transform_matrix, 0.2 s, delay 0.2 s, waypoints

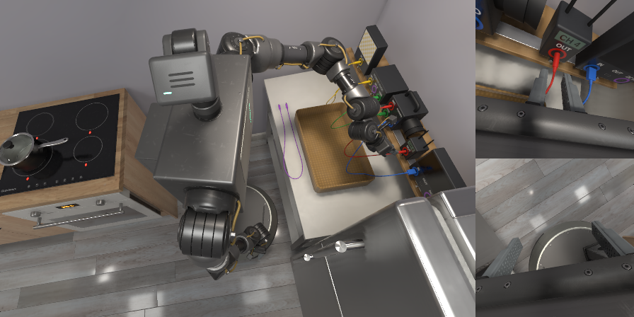R 120 -251 621, -27 -40 -88, -96 11 24, 110. L 679 173 1042, 76 2 -64, 25 -93 27, 23. Base. Camera 198 -327 1968, -13 41 -90, 99 11 -9
right matrix: -0.002 -0.964 -0.267 0.120 -0.911 0.112 -0.397 -0.251 0.412 0.243 -0.878 0.621; gripper: 0.110
left matrix: 0.593 0.253 0.765 0.679 0.369 -0.929 0.022 0.173 0.716 0.269 -0.644 1.042; gripper: 0.023
base: 0.000 0.000 0.000

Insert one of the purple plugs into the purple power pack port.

right matrix: -0.002 -0.964 -0.267 0.120 -0.911 0.112 -0.396 -0.251 0.412 0.243 -0.878 0.622
left matrix: 0.593 0.254 0.764 0.645 0.369 -0.929 0.023 0.168 0.715 0.268 -0.645 1.052
